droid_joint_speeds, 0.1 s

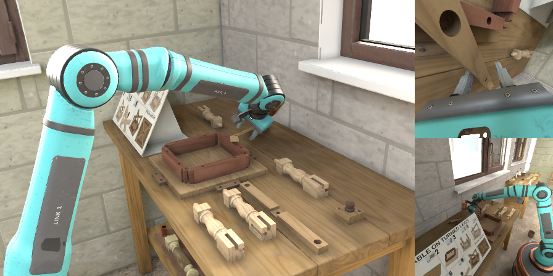R joints -22 18 93 44 65 -29, 746 430 60, -9 64 -76, -51 63 59, 50. Base. Camera 333 -767 570, 21 90 -39, 97 -25 -7

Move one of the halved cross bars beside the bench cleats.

[-0.14, -0.08, 0.02, -0.61, -0.30, 0.04, 0.55, 0.000, 0.000, 0.00]
